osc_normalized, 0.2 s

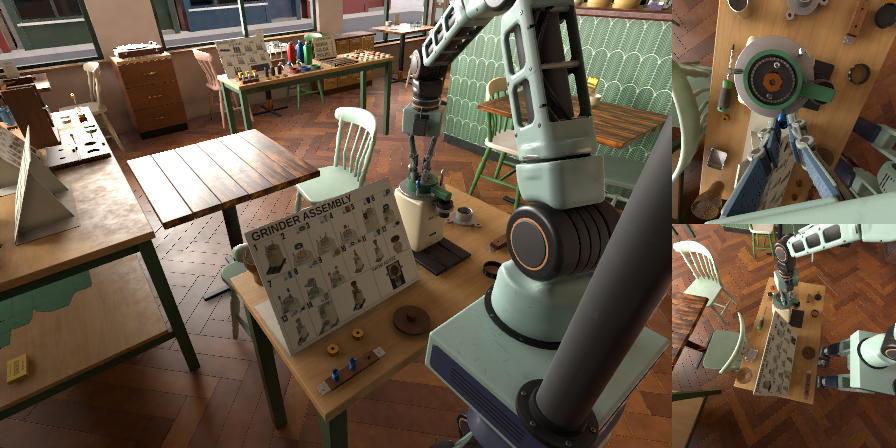R 483 -208 265, -1 -1 -100, -86 -50 1, 13. Base. Camera -136 486 734, 68 -46 -57, -58 -82 -3

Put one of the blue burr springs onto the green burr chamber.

[0.000, 0.000, -0.031, 0.000, 0.000, 0.000, 0.88, 0.000, 0.000, 0.000]
